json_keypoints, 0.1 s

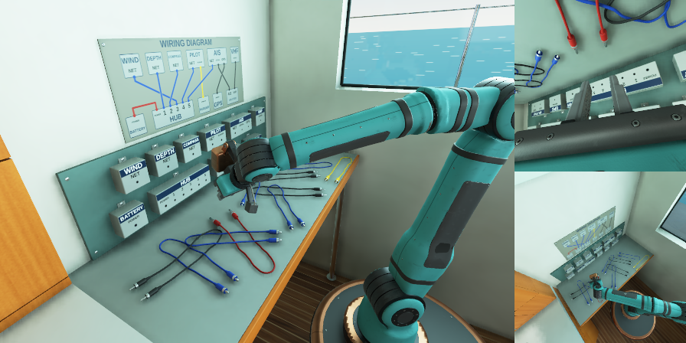R 542 169 131, 66 -26 -71, 36 93 0, 28. Camera 107 696 531, 47 -76 -44, -86 -51 -4
{"arm": {"points": [462.9, 199.8, 216.0, 533.1, 146.7, 131.0, 550.5, 191.4, 130.9]}}

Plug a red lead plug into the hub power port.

{"arm": {"points": [476.7, 216.1, 168.4, 545.9, 161.7, 83.4, 564.2, 206.1, 83.4]}}
